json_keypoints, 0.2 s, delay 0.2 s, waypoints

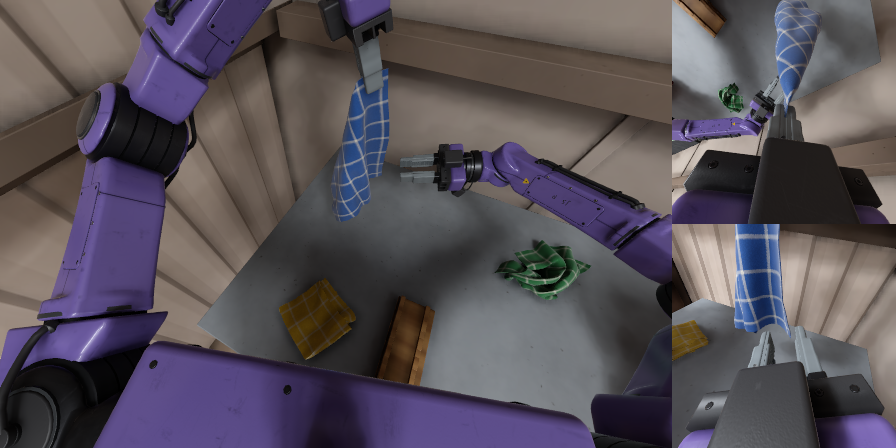R 562 -88 203, 0 98 -20, 96 6 28, 30. L 521 15 415, 11 -29 -95, 91 41 -2, 2. Base. Head 9 56. Camera 120 11 600, 55 8 -83, 15 -99 0
{"right": {"points": [562.6, -205.2, 226.9, 538.3, -89.1, 196.1, 585.9, -86.0, 209.9]}, "left": {"points": [507.9, 49.1, 528.8, 530.7, 19.0, 414.3, 510.6, 10.0, 414.8]}, "base": [0.0, 0.0, 0.000], "head": [0.151, 0.978]}

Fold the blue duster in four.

{"right": {"points": [563.1, -203.7, 226.2, 538.8, -87.6, 195.4, 586.4, -84.6, 209.2]}, "left": {"points": [508.0, 49.1, 528.6, 531.2, 19.2, 414.1, 510.2, 9.8, 414.7]}, "base": [0.8, 0.0, 0.000], "head": [0.151, 0.976]}
